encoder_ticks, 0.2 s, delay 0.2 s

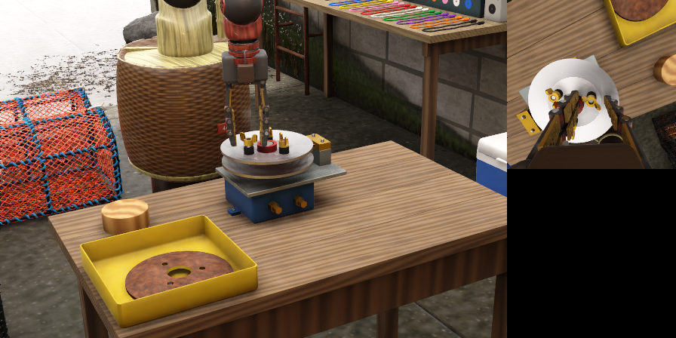R joints 25 30 24 77 0 49 12, 633 -276 173, 0 0 -100, -60 -80 0, 50. Torso joints 265. Base. Camera 1846 -1271 727, -71 59 -37, 65 76 -4
2330,2385,2319,2924,2052,2607,2182,50,265,0,0,2048

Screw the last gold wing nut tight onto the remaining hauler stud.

2330,2385,2321,2922,2050,2607,1579,50,265,0,0,2048
